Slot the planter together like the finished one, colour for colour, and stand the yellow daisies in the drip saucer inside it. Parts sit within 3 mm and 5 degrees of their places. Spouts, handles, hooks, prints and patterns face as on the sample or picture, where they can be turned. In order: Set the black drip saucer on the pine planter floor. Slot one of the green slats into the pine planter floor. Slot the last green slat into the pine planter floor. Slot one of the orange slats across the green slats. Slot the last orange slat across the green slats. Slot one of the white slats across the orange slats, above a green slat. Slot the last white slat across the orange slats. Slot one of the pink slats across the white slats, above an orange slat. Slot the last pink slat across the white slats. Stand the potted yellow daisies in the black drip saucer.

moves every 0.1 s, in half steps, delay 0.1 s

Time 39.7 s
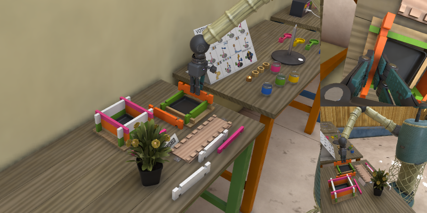C535 R543708583500600501435501424011e634572575

R500512500
R500516500
R500518498
R500516498e495512506
R500516498
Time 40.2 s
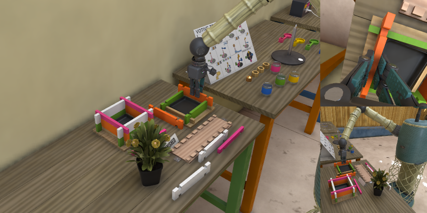C535 R543711583500600501435501424011e633574576

R500512500
R500506500
hold
hold
R500502498500500500523
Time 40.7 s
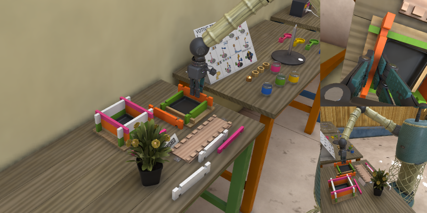C535 R543711584500600501435500424011e633575576

hold
hold
hold
hold
hold
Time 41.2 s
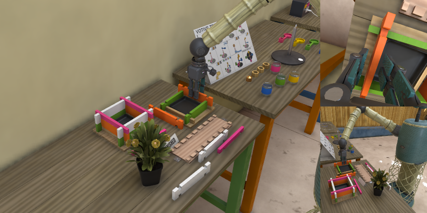C535 R543711583500600501435500424034e633575576

R500498500
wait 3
R500486500
R498470498
R493452491
R484448482500500500508e505476489
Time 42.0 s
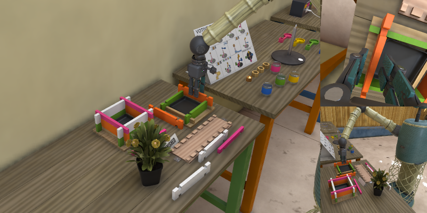C535 R543708584500600501435500424034e634573576

R464462462e480484482
R444486441e451494474
R434500428500500498500e433500468
R430506424e429504466
R432506426
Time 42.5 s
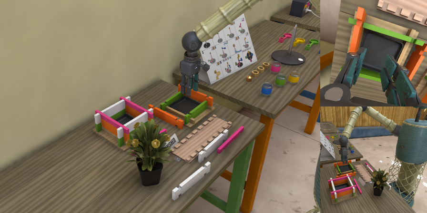C535 R532701572500600501435501424042e626569570

R434508428
R437510431
R445514437e445516472
R457520453
R469524468498500502500
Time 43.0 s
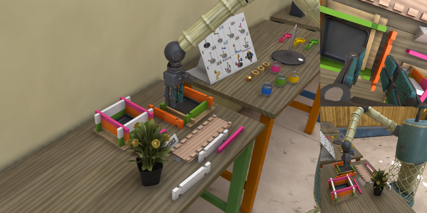C535 R514703553501600501435501424042e608571560

R484522484
R495516493
hold
R502502500
hold
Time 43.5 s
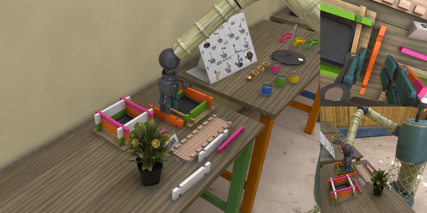C535 R510708548500600500435500424042e602575557

hold
R493514507
R486528513500502500500
R487540511
R491542505
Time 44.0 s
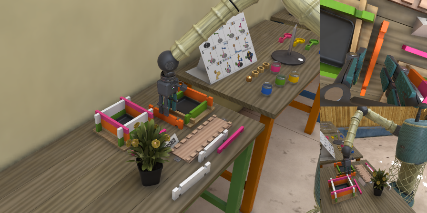C535 R508712550500600500435500424042e600577558

R498536502e488526503
R498524500e494518503
Re496508502
R500502500
hold
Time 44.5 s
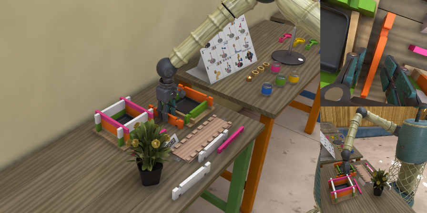C535 R507720551500600500435500424042e597583558

R500500498500500500460
R500498498500500500460
R500498500500500500460
R500498500500500500474
hold
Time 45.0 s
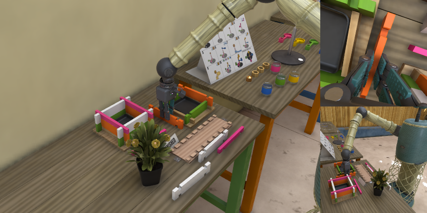C535 R507720551500600500435500424011e597583558

hold
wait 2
R500486498
R500470500
R502444500
R508426503e532458502
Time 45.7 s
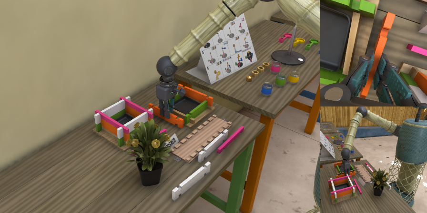C535 R507717551500600500435500424011e598581558

R517418508e543454507
R529428513e547458511
R540456519e547468515
R550486524500498498500e544482521
R542512521
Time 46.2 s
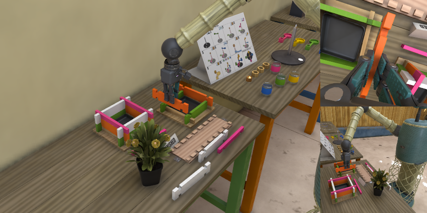C535 R514699554500600500435500424011e610570560

R529524513
R513524506
R504518500
hold
R500502498
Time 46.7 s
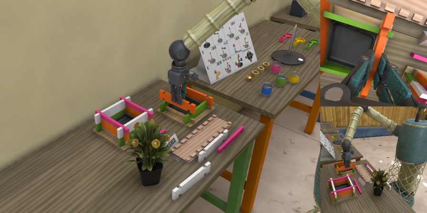C535 R520704557501600500435500424011e613570563

hold
hold
R500504498
R500512498
R500518500
R500518500
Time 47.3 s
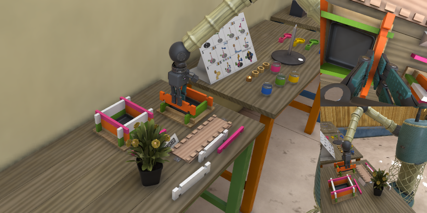C535 R521705557501600500435500424011e612571563

R500514498
R500510498
R500510500
R500514500
R500516500e496512504
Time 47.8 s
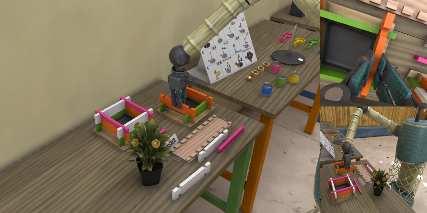C535 R520709557501600500435500424011e610573563

R500516498e496512504
R500516500e496510502
R498518500e494510501
R498514500e496506502
R500508500e498502500
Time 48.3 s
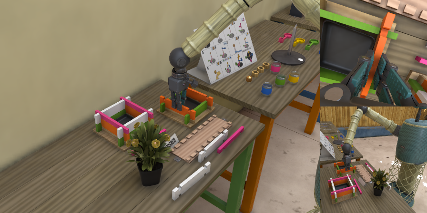C535 R521711557500600500435500424011e610575563

Re500502500
hold
hold
R498504500500500500523
R498502500
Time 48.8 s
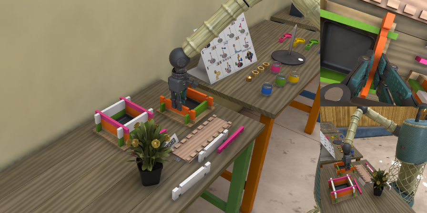C535 R521711557500600500435500424011e610574563

hold
hold
hold
hold
hold
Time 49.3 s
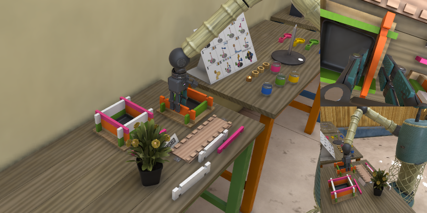C535 R520711557500600500435500424034e610574563

hold
hold
R500482498
R500466496
R502454486502494500500e517476496
R505456472500488500500e517476496
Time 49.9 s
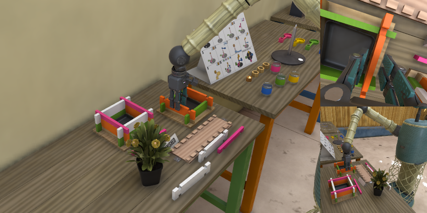C535 R520708557500600500435500424034e611572563

R507468455500480500500e509476491
R509482437500472500508e499480488
R509490424500466500500e494486485
R509496419500464500500e490488483
R511502417498464498500e486492482
